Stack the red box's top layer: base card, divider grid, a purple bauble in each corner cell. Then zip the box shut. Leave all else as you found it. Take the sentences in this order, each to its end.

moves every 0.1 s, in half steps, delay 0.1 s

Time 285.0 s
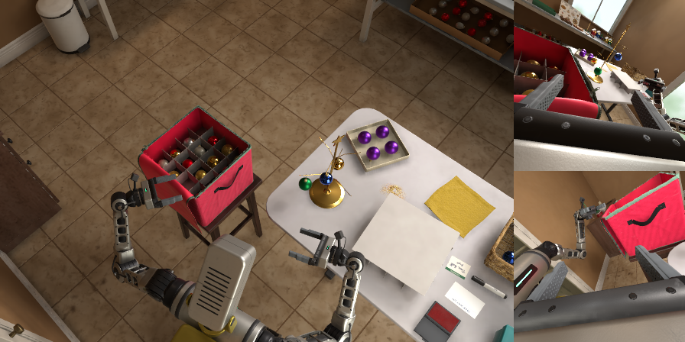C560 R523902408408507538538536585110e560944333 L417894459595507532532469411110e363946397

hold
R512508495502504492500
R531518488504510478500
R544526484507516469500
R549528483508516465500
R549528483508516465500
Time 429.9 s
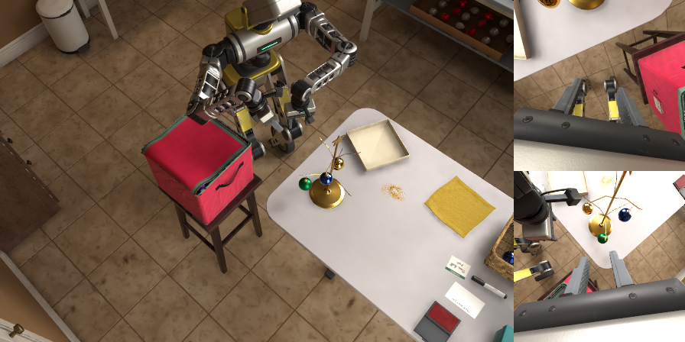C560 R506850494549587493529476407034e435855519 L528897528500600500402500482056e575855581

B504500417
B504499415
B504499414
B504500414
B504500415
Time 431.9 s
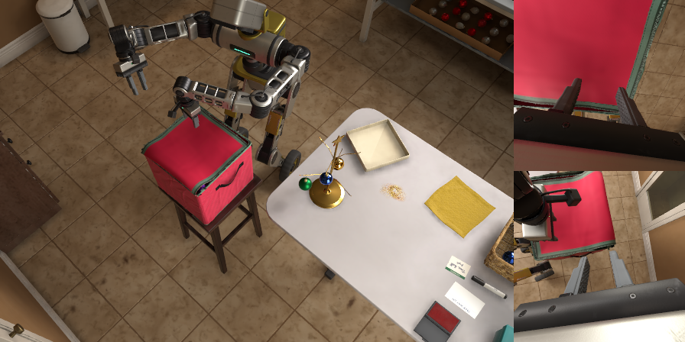C560 R382850536520587454436476427034e365855610 L422897536500600500433500574056e492855524

R501500498
hold
hold
hold
R500500500
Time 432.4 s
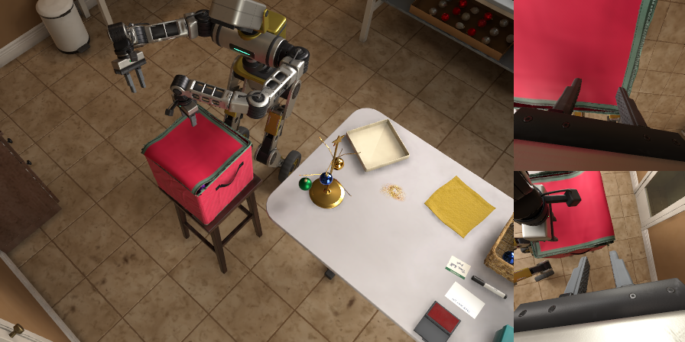C560 R380850538519587454435476428034e365855612 L420897537500600500435500576056e490855524

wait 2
R493540489e491510516 L510500472498516501500
R483582478e486530525 L519498443493532502500
R479602473 L524500428493538502500
R481600472 L523500430493538502496
R481598473500498500500 L523496430493538502500
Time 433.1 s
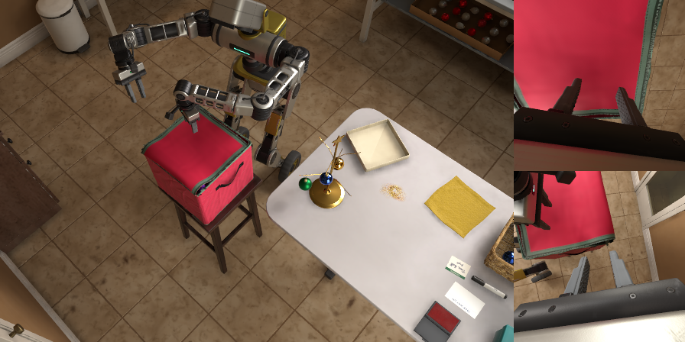C560 R378863535519587454435476428034e363861616 L423897528498600497450502586056e495855521

R483598474 L522498432493538502494
R481598473 L523498430491538503500
R481598473 L523498430491538503495
R481598473 L522498432493538502500
R482592476 L522498432493538502494
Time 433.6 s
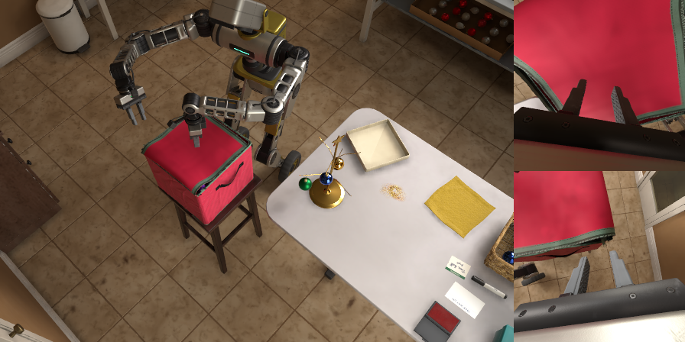C560 R373889527519587455436476427034e363873618 L430897509494599491482507598042e504855516

R490558485 L522500432493538502500
R497520495 L522498432493538502495
L522498432491538503500
L522498432491538503495
L522498432493538502500
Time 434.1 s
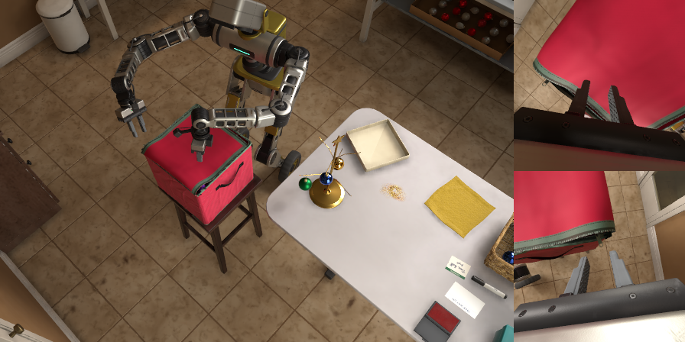C560 R370902524519587454435476427034e364878617 L436896491488599488517514598031e511856514

L522498432493538502500
L522498433493538504500
L522498433493538504500
L522498433491538502500
L521498437491536502500
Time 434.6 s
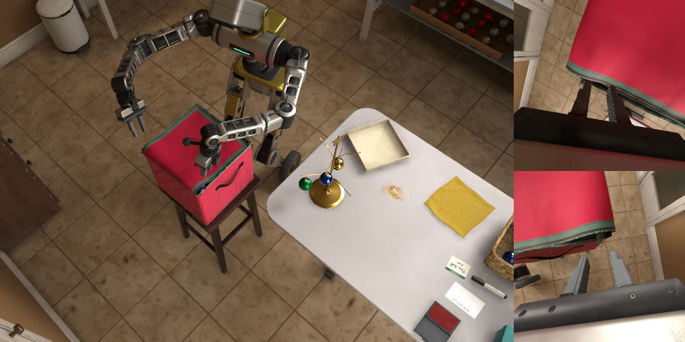C560 R370902524519587454435476428034e364878617 L442896473481597487548521585026e515857513

L512500460496522501500
L505500485498508501500
hold
hold
R500522492498498499500 L498524493
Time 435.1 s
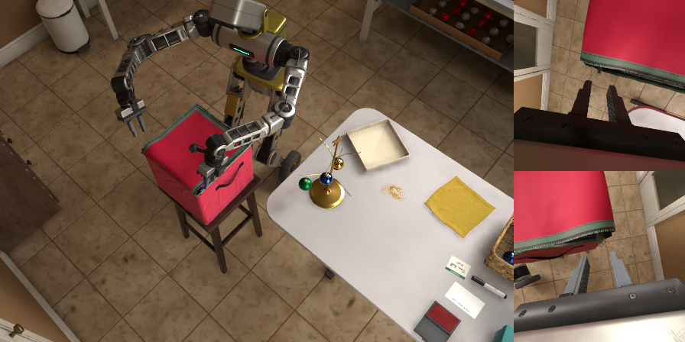C560 R370902524519587454435476428034e364878617 L445895464478597487562525575026e514857513

R501544484 L496546484
R504550480 L494552486
R506538481 L490542493
R509526484 L490532499
R508520486 L490524499
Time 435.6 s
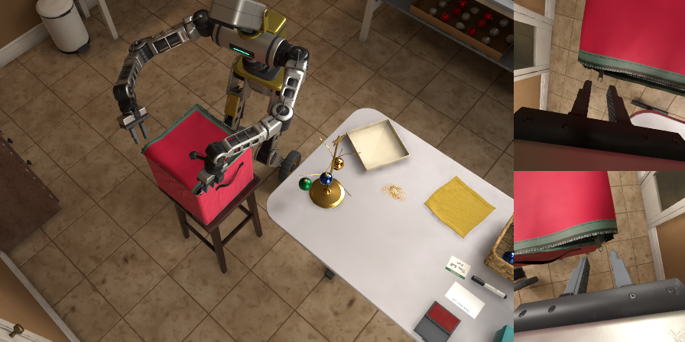C560 R371911520520587454436476427034e365881615 L443905462478597487562524575026e512861513

R508514488 L491516502
R507508490 L491508503
hold
hold
R500500500 L499500502
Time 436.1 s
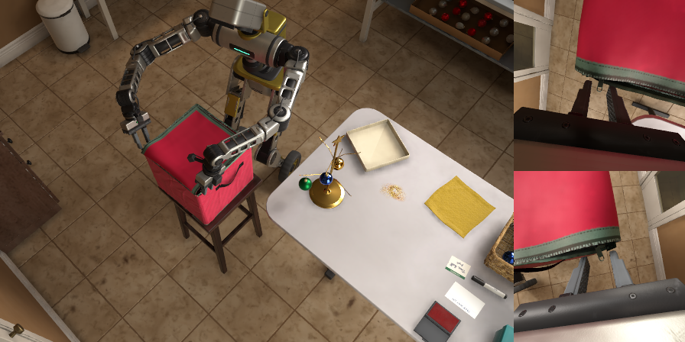C560 R373914518520587454436476427034e366883613 L441909462478597487562525575026e510863514

R500500500500500500466 L499500502500500500474
hold
hold
hold
hold
R499498502508500509500
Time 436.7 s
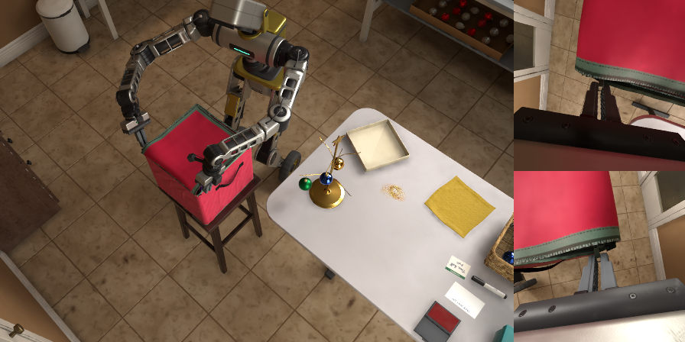C560 R373914518520587454436476427007e366883613 L441909462478597486562525575007e510863514

R499496502516500517500
R498494501520500523500
R498494501520500523500
R499494502521500521500
R499494502521500521500
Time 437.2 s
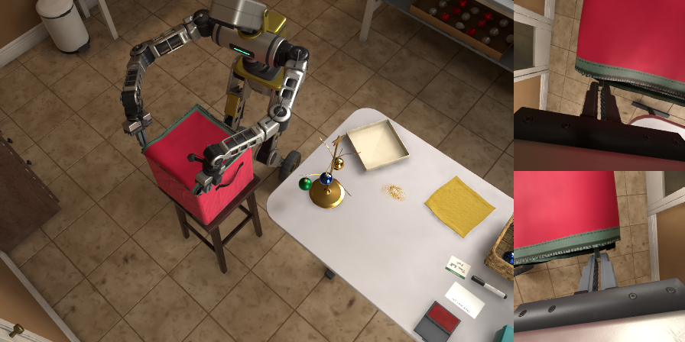C560 R373913518506594466440476424007e368878607 L441909462478597486562525575007e510863514

R499494502521500521500
R499494502519500520500
R500496500511500512500
hold
R500500500500500500500
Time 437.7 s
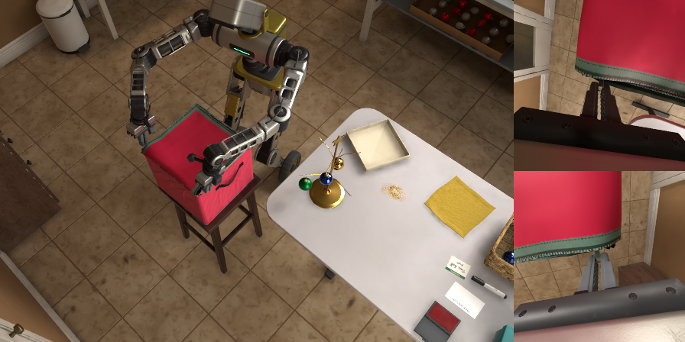C560 R372911518488598481444478420007e372873599 L441909462478597486562525575007e510863514

hold
R502500501502500501500
R509502511509502505500
R520502523516502509500
R526502531521504513500
R530500534525504514500
